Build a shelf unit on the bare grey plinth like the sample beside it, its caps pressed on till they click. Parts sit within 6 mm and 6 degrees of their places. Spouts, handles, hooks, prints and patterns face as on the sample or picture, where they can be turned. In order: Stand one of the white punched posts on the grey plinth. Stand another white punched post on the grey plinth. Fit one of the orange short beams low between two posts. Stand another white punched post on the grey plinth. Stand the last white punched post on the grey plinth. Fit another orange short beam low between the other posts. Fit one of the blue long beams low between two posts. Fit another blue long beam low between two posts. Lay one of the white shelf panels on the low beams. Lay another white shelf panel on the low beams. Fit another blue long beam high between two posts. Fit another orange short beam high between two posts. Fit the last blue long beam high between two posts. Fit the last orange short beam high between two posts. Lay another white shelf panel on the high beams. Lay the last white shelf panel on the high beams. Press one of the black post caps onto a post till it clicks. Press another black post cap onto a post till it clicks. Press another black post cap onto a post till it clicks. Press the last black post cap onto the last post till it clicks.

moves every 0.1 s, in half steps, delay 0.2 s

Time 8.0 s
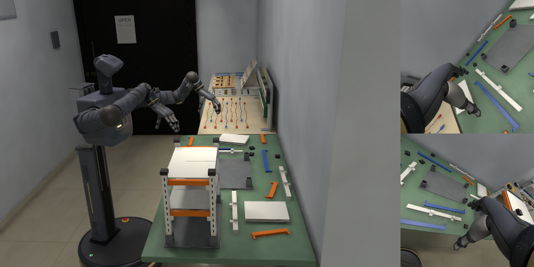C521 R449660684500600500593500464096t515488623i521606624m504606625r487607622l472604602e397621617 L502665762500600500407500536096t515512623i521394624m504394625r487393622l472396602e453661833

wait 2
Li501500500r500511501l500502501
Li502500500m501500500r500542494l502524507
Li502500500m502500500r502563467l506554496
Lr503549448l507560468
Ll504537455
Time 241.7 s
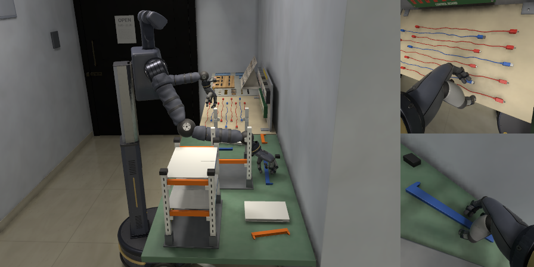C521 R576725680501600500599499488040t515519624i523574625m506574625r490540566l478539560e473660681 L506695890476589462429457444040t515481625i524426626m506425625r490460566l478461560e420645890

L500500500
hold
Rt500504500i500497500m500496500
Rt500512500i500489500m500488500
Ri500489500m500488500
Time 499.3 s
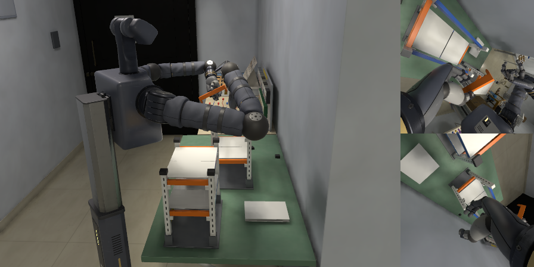C521 R546620623578551537439575526040t515519624i524574625m506574626r490540566l479539560e538606531 L509617689477499403460409510015t514469624i524439625m506439625r490457556l478458551e429597727

L501500496501500504500
L503504491501498508500
L512510472502496512500
L522518448501496516500
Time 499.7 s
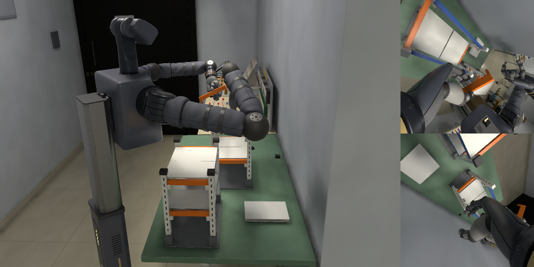C521 R546620622578551537439575526040t515519624i524574625m506574626r490540566l479539560e538606531 L509618687478499402462408509015t514469624i524439625m506439625r490457556l478458551e430596726

L533524426501494520500
L541528412504492524500e544498481
L542530408506492525500
L540530410506492523500
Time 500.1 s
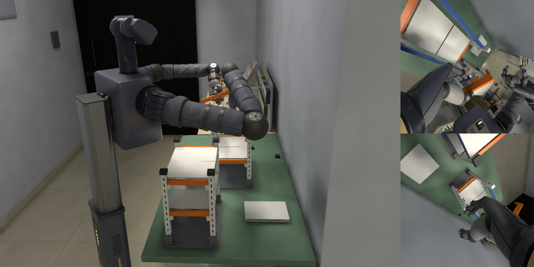C521 R546620622578551537439575526040t515519624i524574625m506574626r490540566l479539560e538607531 L515622675482497402473404507015t514469624i524439625m506439625r490457556l478458551e437597723

L539530413504490524500
L535532417503490522500
L526532435505492517500e542502471
L518534459505494515500e531502477
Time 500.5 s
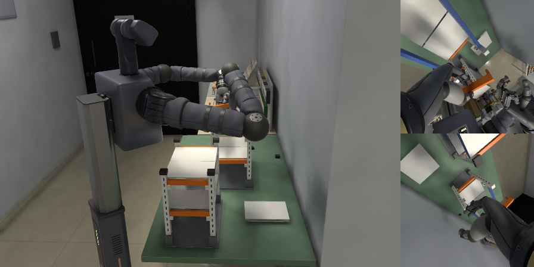C521 R546620622578551537439575526040t515519624i524574625m506574626r490540566l479539560e539607532 L524628656488498401491400503015t514469624i524439625m506439625r490457556l478458551e448598716

L507534481e516508487
L501534496
L498522502500500500500
L498514502
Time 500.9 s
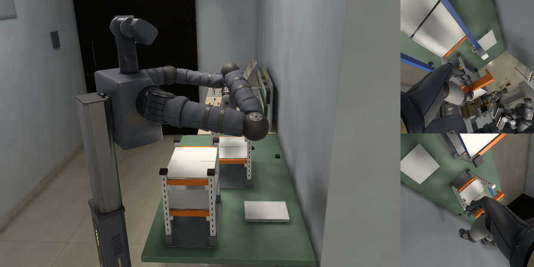C521 R546620622578551537439575526040t515519624i524574625m506574626r490540566l479539560e538607531 L527636648492500400500400500015t514469624i524439625m506439625r490457556l478458551e452600713

hold
hold
hold
hold
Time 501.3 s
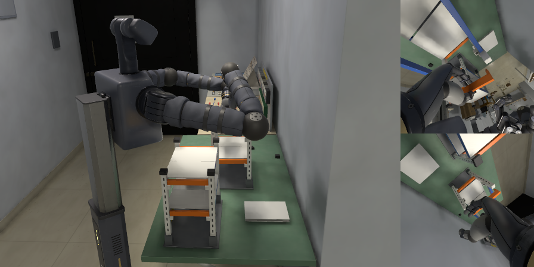C521 R546620622578551537439575526040t515519624i524574625m506574626r490540566l479539560e538606531 L527639648492500400500400500015t514469624i524439625m506439625r490457556l478458551e452601713

hold
hold
Lt503484495i499507498
hold
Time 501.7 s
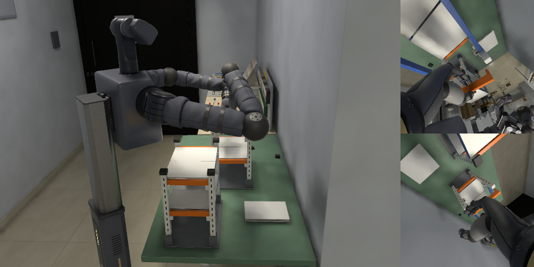C521 R546620622578551537439575526040t515519624i524574625m506574626r490540566l479539560e538606531 L527639648492500400500400500015t514469624i524439625m506439625r490457556l478458551e452601713

L498500500
hold
hold
hold
L502502500502498502500
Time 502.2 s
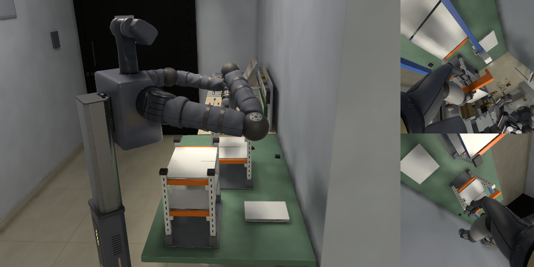C521 R546620622578551537439575526040t515519624i524574625m506574626r490540566l479539560e538606531 L527639648492500400500400500015t515469624i524439625m506438625r490457556l478458551e452601713

L504506499
L504512499504496499500
L504520501506494501500
L502526502
L502530500
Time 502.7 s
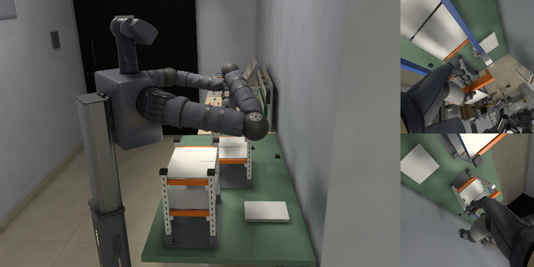C521 R546620622578551537439575526040t515519624i524574625m506574626r490540566l479539560e538606531 L528642648495503400501400497015t515469624i524439625m506438625r490457556l478458551e452601713

L500532500
L500532500
L500532500
L498532500e503510495
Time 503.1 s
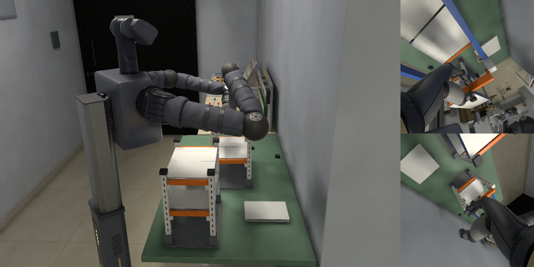C521 R546620622578551537439575526040t515519624i524574625m506574626r490540566l479539560e538606531 L528647648495503400501400497015t515469624i524439625m506439625r490457556l478458551e453605712

L498530500
L500528500
L500522500
L500514500
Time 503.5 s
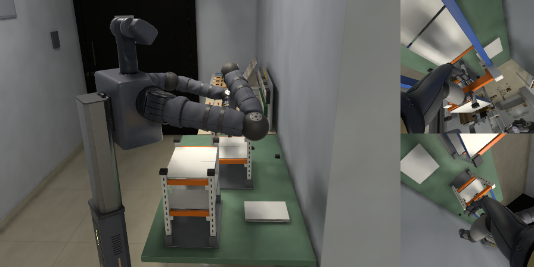C521 R546620622578551537439575526040t515519624i524574625m506574626r490540566l479539560e538606531 L528654648495503400501400497015t515469624i524439625m506439625r490457556l478458551e453608711

hold
hold
hold
L500502500502500498500t501485495
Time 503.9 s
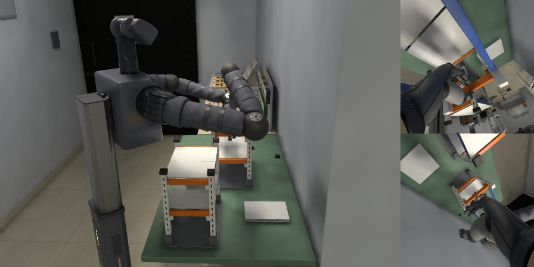C521 R546620622578551537439575526040t515519624i524574625m506574626r490540566l479539560e538606531 L528657648495503400501400497015t515469624i524439625m506439625r490457556l478458551e454609711

L500506500
L498510500500498498500
L498514500500498498500
L498512500
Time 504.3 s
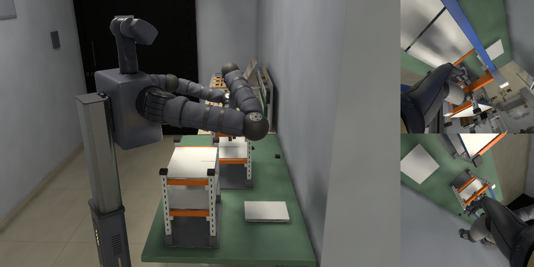C521 R546620622578551537439575526040t515519624i524574625m506574626r490540566l479539560e538606531 L528658648496504400500400496015t515469624i524439625m506438625r490457556l478458551e453609711

L500508500
hold
hold
hold
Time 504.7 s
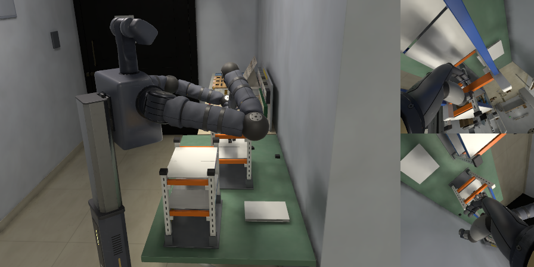C521 R546620622578551537439575526040t515519624i524574625m506574626r490540566l479539560e538606531 L528660648496504400499400496015t515469624i524439625m506439625r490457556l478458551e453611711

Lt500492498i499504499m500504499
Lt500499500i500501500m500501500
Lt500501500i500499500m500499500
Lt500502500i500497500m500497500
Lt500503500i500496500m500496500
Lt500508500i500492500m500492500r500501502l500501501
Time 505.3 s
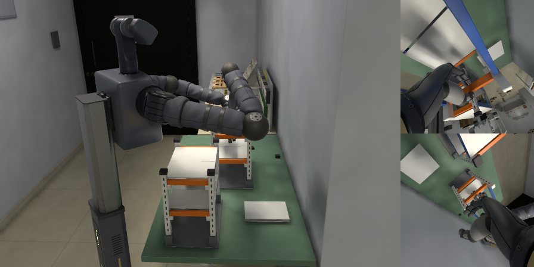C521 R546620622578551537439575526040t515519624i524574625m506574626r490540566l479539560e538606531 L528660648496504400499400496020t515471624i524436625m507436625r490457556l478458551e453611711

Lt500509500i500491500m500491500r500500504l501502505
Li500493500m500493500r500501504l500501503
Lr501503504l501502505
Lr500502504l500500503
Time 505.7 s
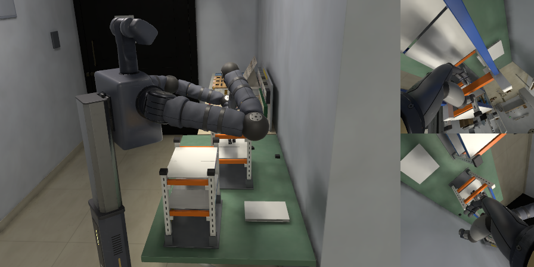C521 R546620622578551537439575526040t515519624i524574625m506574626r490540566l479539560e538606531 L528660648496504400499400496038t515480624i524427625m507427625r490458560l478459554e453611711

Lr500501505l500500502
Ll500500502
hold
Lr500500501
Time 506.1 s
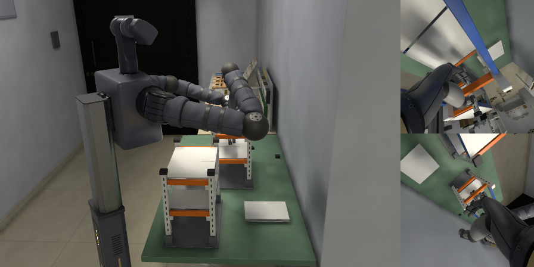C521 R546620622578551537439575526040t515519624i524574625m506574626r490540566l479539560e538606531 L528660648496504400499400496040t515481624i524426625m507426625r490460565l478460558e453611711

hold
Ll501500501
hold
R499498496 L500500502l501501501
R500494490498502502500 L501500504
R500494488497508505500 L502498512
R500496490495514509500 L504494524
R497498494492520513500 L509488541502498500500
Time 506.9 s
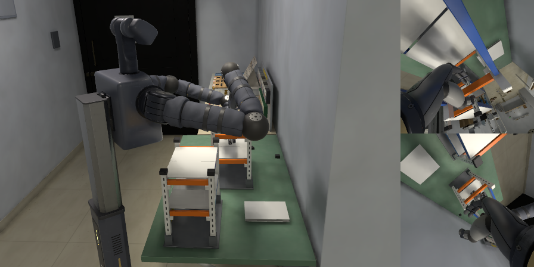C521 R546619621577552536438574526040t515519624i524574625m506574626r490540566l479539560e538606531 L528660649496504400499400496040t515481624i524426625m507426625r490460566l479461560e453611711

R495498495490528516500 L514478563504496499500
R493500493489532518500 L514466573510492500500
R491502493491532518500 L507452570514486502500e481448523
R489508494490534516500e507476517 L493444556517482503500
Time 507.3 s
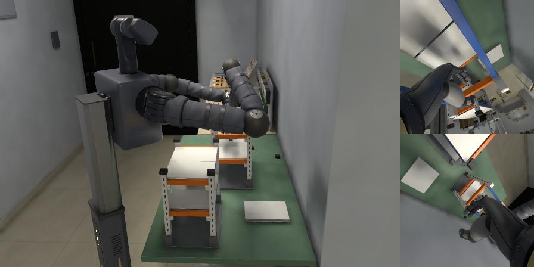C521 R545619618576561519436569533040t515519624i524574625m506574626r490540566l479539560e540604537 L531657660498507400499400494040t515481624i524426625m507426625r490460566l479461560e452607712

R487512492492534513500e506472509 L478444540519480503500
R484516490494534511500e503472506 L462448530519480503500
R482522491494536513500e501482508 L448444527519478505500
R483530493496536513500 L437446524517476507500
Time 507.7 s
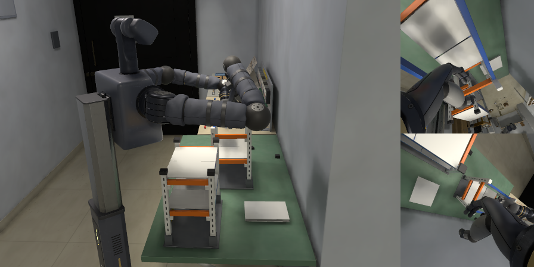C521 R543622616571571496438564545040t515519624i524574625m506574626r490540566l479539560e541599539 L529646671512520403503402481040t515481624i524426625m507426625r490460566l479461560e442594720

R480534491498536511500 L436452520518476509500
R480538491500536510500 L444456519518476509500
R482542491504536510500 L452458518518476509500
R486548488506536509500 L460464517516478510500
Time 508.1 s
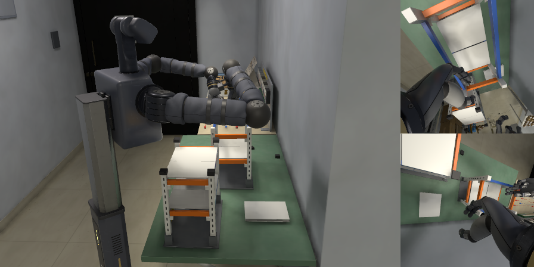C521 R538629613560576476447561559040t515519624i524574625m506574626r490540566l479539560e541600540 L517635676527534410513406469040t515481624i524426625m507426625r490460566l479461560e426581727

R492554487506536509500 L468468513513480508500
R500560490508536509500 L475476510511484506500
R507566491509536509500 L485484506509488505500
R515574490509536509500 L492492503505494503500
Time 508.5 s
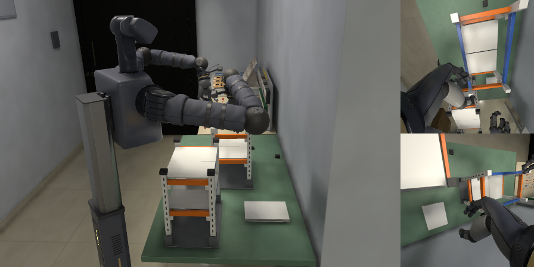C521 R535640611546581464461555574040t515519624i524574625m506574626r490540566l479539560e539607536 L509628680539545420524411461040t515481624i524426625m507426625r490460566l479461560e418574728

R522582488512534510500
R529588489514534510500 L500500500
R535592488514532510500
R539596488514532510500
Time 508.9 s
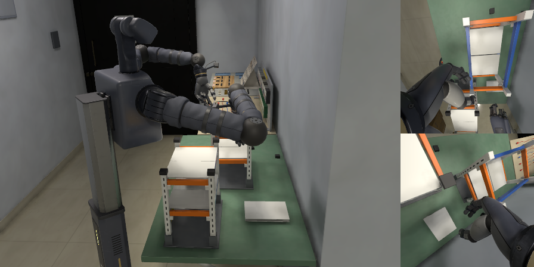C521 R538657608530587461479546586040t515519624i524574625m506574626r490540566l479539560e536615529 L507627681542548423527413460040t515481624i524426625m507426625r490460566l479461560e417573728

R541598489516530510500
R543598489516530510500
R543598489516530510500
R541594491516532512500
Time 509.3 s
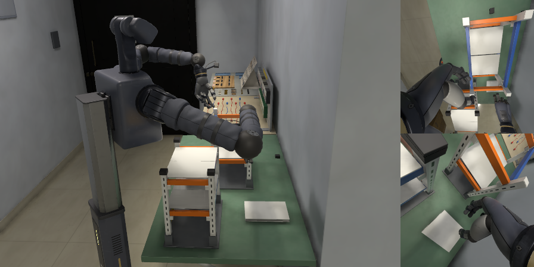C521 R546678606514593465497536593040t515519624i524574625m506574626r490540566l479539560e531622522 L507627681542548423527413460040t515481624i524426625m507426625r490460566l479461560e417573728

R539588492518532513500
R535578492518530511500
R529568493516526512500
R524562496512520510500
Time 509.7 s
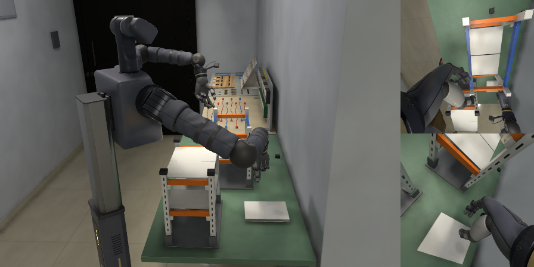C521 R555698604497597475517525595040t515519624i524574625m506574626r490540566l479539560e526629520 L507627681542548423527413460040t515481624i524426625m507426625r490460566l479461560e417573728

R520558497
R514548500502502500500
R506532501
R502516500
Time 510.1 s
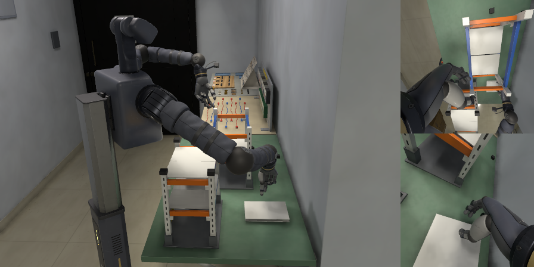C521 R559712604489598482527520594040t515519624i524574625m506574626r490540566l479539560e525634523 L507627681542548423527413460040t515481624i524426625m507426625r490460566l479461560e417573728

hold
hold
hold
hold
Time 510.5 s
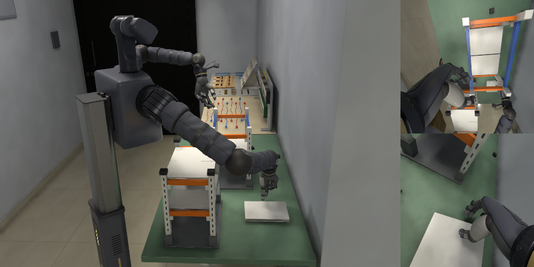C521 R560715604490598482527520594040t515519624i524574625m506574626r490540566l479539560e524635524 L507627681542548423527413460040t515481624i524426625m507426625r490460566l479461560e417573728

R500500500496500501500
R500500500490500500500
R500498500484500501500
R500498502480500501500
R500500502478500502500
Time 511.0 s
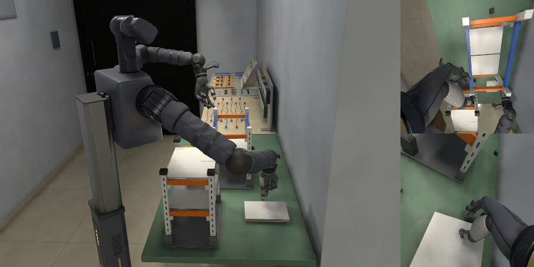C521 R560715603490597477527525593040t515519624i524574625m506574626r490540566l479539560e525635526 L507627681542548423527413460040t515481624i524426625m507426625r490460566l479461560e417573728

R500502500478500502500
R500508500484500501500
R498518498490500500500
R498528500
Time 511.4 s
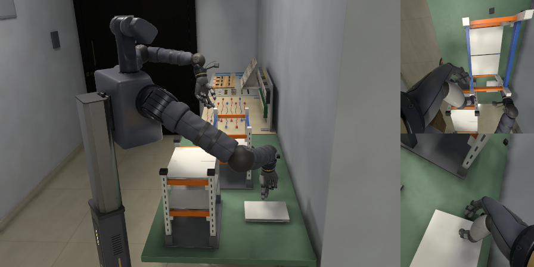C521 R560715603488592463526539588040t515519624i524574625m506574626r490540566l479539560e528635532 L507627681542548423527413460040t515481624i524426625m507426625r490460566l479461560e417573728

R500534500
R500526500
R500516498
R500506500
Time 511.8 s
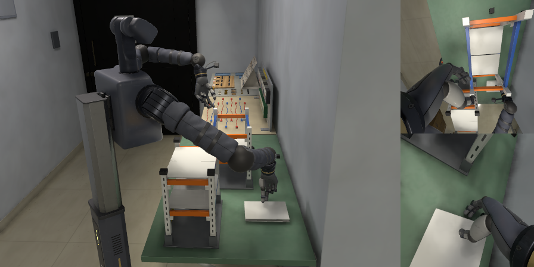C521 R560722603488591460526542587040t515519624i524574625m506574626r490540566l479539560e527638535 L507627681542548423527413460040t515481624i524426625m507426625r490460566l479461560e417573728

hold
hold
hold
R500500500
R500500498
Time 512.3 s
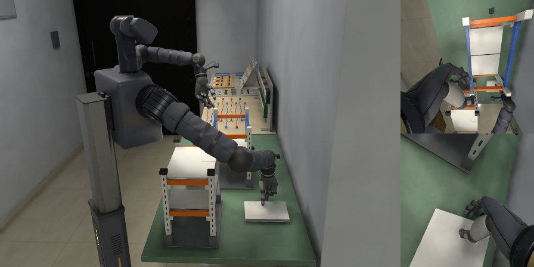C521 R560722603489591460526542587040t515519624i524574625m506574626r490540566l479539560e527638536 L507627681542548423527413460040t515481624i524426625m507426625r490460566l479461560e417573728

R499500494
R499500484
R498500472
R496500464
R495500458e501488465
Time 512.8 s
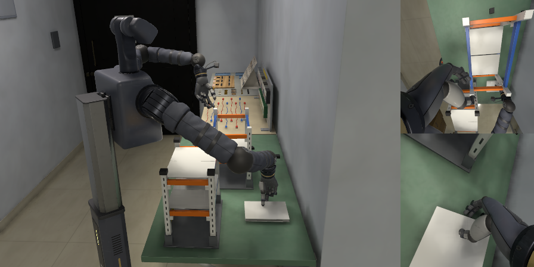C521 R560722600489591460526541587041t515519624i524574625m506576626r490540566l479539560e526638533 L507627681542548423527413460040t515481624i524426625m507426625r490460566l479461560e417573728

R497500456
R497500456m501498499
R497500456
R497500456m500497499
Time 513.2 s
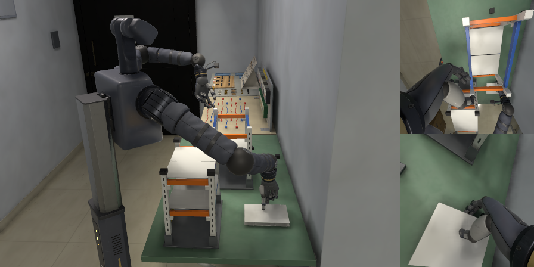C521 R559722590489591460526542587041t515519624i524574625m507576625r490540566l479539560e525635525 L507627681542548423527413460040t515481624i524426625m507426625r490460566l479461560e417573728

R497500458
R495500458
R497500458
R497500458
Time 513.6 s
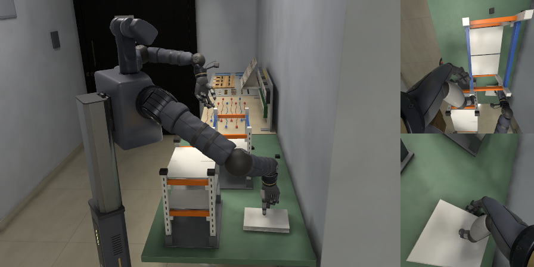C521 R558722580489591460526542587040t515519624i524574625m506575625r490540566l479539560e524633518 L507627681542548423527413460040t515481624i524426625m507426625r490460566l479461560e417573728

R495500456
R495500456m500497500
R495500458
R497500458
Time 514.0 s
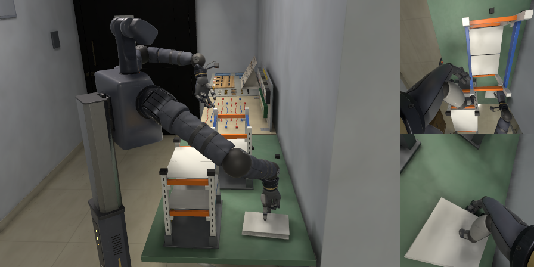C521 R557722572489591460526542587040t515519624i524574625m506574625r490540566l479539560e521630512 L507627681542548423527413460040t515481624i524426625m507426625r490460566l479461560e417573728

R498496464
R498490476
R498480488m500499499
R500468498
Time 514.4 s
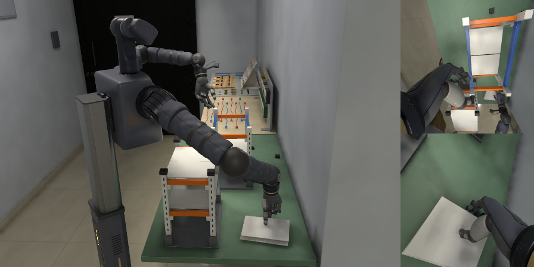C521 R557722565489591460526542587040t515519624i524575625m506573625r490540566l479539560e520626507 L507627681542548423527413460040t515481624i524426625m507426625r490460566l479461560e417573728

R501466504
R501474506m500501500
R501484504
R500492502
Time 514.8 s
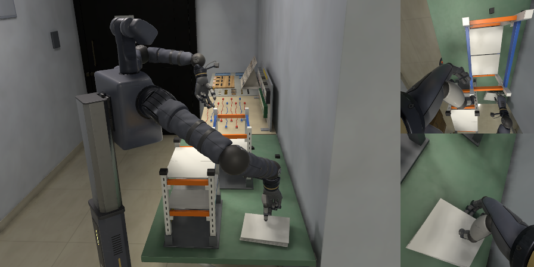C521 R557716565489591460526542587039t515519624i524574625m506573625r490540566l479539560e519623505 L507627681542548423527413460040t515481624i524426625m507426625r490460566l479461560e417573728

hold
Rm500500501
hold
R500498502502498502500
R501494506504496501500
